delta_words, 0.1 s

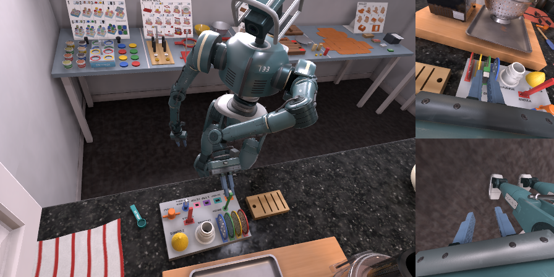R -31 1335 1110, 27 96 -3, 95 -28 -17, 40. L 167 765 426, 25 50 -83, -96 0 -28, 11. Base. Camera 1814, 9 74 66, 99 -12 0

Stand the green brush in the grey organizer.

R right 0 L down 2 tipaway 0 close 4
